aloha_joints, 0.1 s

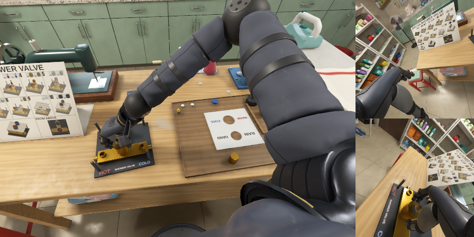R joints 107 24 -131 109 59 -23 51, 486 -11 84, 0 -1 -100, 55 83 -1, 50, tips 15 14 125, 24 79 126, 6 79 126, -10 40 66, -21 39 59. L joints -36 62 85 133 85 -105 23, 291 466 314, 0 0 -100, -98 -18 0, 96, tips 15 12 123, 21 -106 124, 4 -106 125, -13 -107 122, -28 -104 102. Torso joints 647. Base. Head -30 50. Camera 117 -39 594, 56 -32 -77, -50 -87 0
[-0.633, 1.085, 1.486, 2.329, 1.486, -1.831, 0.404, 1.00, 0.015, 0.012, 0.123, 0.021, -0.106, 0.124, 0.004, -0.106, 0.125, -0.013, -0.107, 0.122, -0.028, -0.104, 0.102, 1.865, 0.414, -2.288, 1.905, 1.037, -0.399, 0.890, 0.52, 0.015, 0.014, 0.125, 0.024, 0.079, 0.126, 0.006, 0.079, 0.126, -0.010, 0.040, 0.066, -0.021, 0.039, 0.059, 0.647, 0.000, 0.000, 0.000, -0.525, 0.874]

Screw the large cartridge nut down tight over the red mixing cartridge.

[-0.632, 1.088, 1.488, 2.328, 1.488, -1.834, 0.404, 1.00, 0.015, 0.012, 0.123, 0.021, -0.106, 0.124, 0.004, -0.106, 0.125, -0.013, -0.107, 0.122, -0.028, -0.104, 0.102, 1.958, 0.330, -2.426, 1.864, 1.209, -0.203, 0.734, 0.51, 0.015, 0.014, 0.125, 0.024, 0.079, 0.126, 0.006, 0.079, 0.126, -0.010, 0.040, 0.066, -0.021, 0.039, 0.060, 0.646, 0.000, 0.000, 0.000, -0.524, 0.874]
